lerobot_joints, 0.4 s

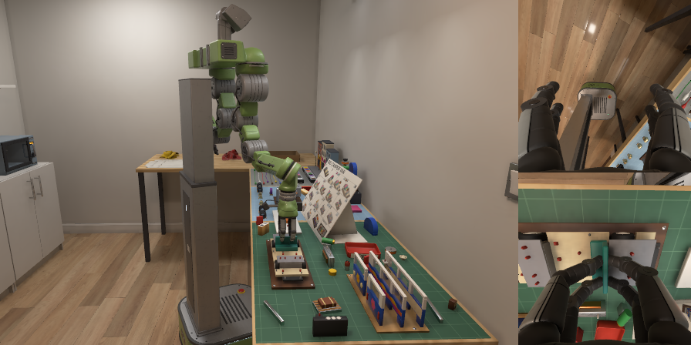R joints 91 -33 66 61 141 117 -19, 79 -527 878, 1 2 -100, 35 94 2, 1, tips 18 -7 145, 18 10 146, -18 9 146, -18 -8 145. L joints 92 -27 69 74 67 -156 156, 68 548 1006, 0 -1 -100, 100 1 0, 126, tips 18 74 147, 18 -74 147, -18 -74 147, -18 74 147. Torso joints 823. Base. Camera -484 -1555 1407, 39 89 -24, 92 -40 0
{"right_j1.pos": 90.7, "right_j2.pos": -33.1, "right_j3.pos": 65.6, "right_j4.pos": 61.1, "right_j5.pos": 141.5, "right_j6.pos": 116.7, "right_j7.pos": -19.4, "right_grip.pos": 0, "right_thumb_x.pos": 18.5, "right_thumb_y.pos": -6.8, "right_thumb_z.pos": 145.2, "right_index_x.pos": 18.4, "right_index_y.pos": 9.8, "right_index_z.pos": 145.9, "right_middle_x.pos": -18.4, "right_middle_y.pos": 8.9, "right_middle_z.pos": 145.6, "right_ring_x.pos": -18.4, "right_ring_y.pos": -7.9, "right_ring_z.pos": 145.4, "left_j1.pos": 92.2, "left_j2.pos": -27.4, "left_j3.pos": 69.0, "left_j4.pos": 74.1, "left_j5.pos": 67.5, "left_j6.pos": -156.4, "left_j7.pos": 156.0, "left_grip.pos": 100, "left_thumb_x.pos": 18.4, "left_thumb_y.pos": 74.0, "left_thumb_z.pos": 146.6, "left_index_x.pos": 18.4, "left_index_y.pos": -74.1, "left_index_z.pos": 146.5, "left_middle_x.pos": -18.4, "left_middle_y.pos": -74.1, "left_middle_z.pos": 146.5, "left_ring_x.pos": -18.4, "left_ring_y.pos": 74.1, "left_ring_z.pos": 146.5, "t1.pos": 823.0, "forward.pos": 0.0, "left.pos": 0.0, "turn_left.pos": 0.0}

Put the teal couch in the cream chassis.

{"right_j1.pos": 90.6, "right_j2.pos": -32.9, "right_j3.pos": 65.1, "right_j4.pos": 61.0, "right_j5.pos": 141.8, "right_j6.pos": 116.1, "right_j7.pos": -19.1, "right_grip.pos": 2, "right_thumb_x.pos": 18.5, "right_thumb_y.pos": -7.8, "right_thumb_z.pos": 145.2, "right_index_x.pos": 18.4, "right_index_y.pos": 11.3, "right_index_z.pos": 146.2, "right_middle_x.pos": -18.4, "right_middle_y.pos": 10.4, "right_middle_z.pos": 145.9, "right_ring_x.pos": -18.4, "right_ring_y.pos": -9.4, "right_ring_z.pos": 145.7, "left_j1.pos": 92.1, "left_j2.pos": -27.6, "left_j3.pos": 69.1, "left_j4.pos": 74.2, "left_j5.pos": 67.5, "left_j6.pos": -156.5, "left_j7.pos": 156.1, "left_grip.pos": 100, "left_thumb_x.pos": 18.4, "left_thumb_y.pos": 74.0, "left_thumb_z.pos": 146.6, "left_index_x.pos": 18.4, "left_index_y.pos": -74.1, "left_index_z.pos": 146.5, "left_middle_x.pos": -18.4, "left_middle_y.pos": -74.1, "left_middle_z.pos": 146.5, "left_ring_x.pos": -18.4, "left_ring_y.pos": 74.1, "left_ring_z.pos": 146.5, "t1.pos": 822.7, "forward.pos": 0.0, "left.pos": 0.0, "turn_left.pos": 0.0}
